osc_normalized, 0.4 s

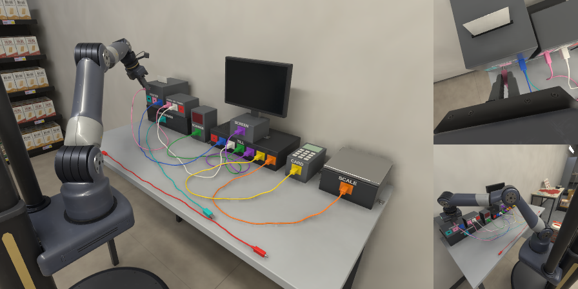R 581 402 216, 46 1 -89, 0 -100 0, 11. Base. Camera -183 -790 551, 66 61 -44, 67 -74 0

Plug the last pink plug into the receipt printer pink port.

[-0.004, -0.004, -0.100, -0.004, -0.013, 0.000, 1.00, 0.000, 0.000, 0.000]
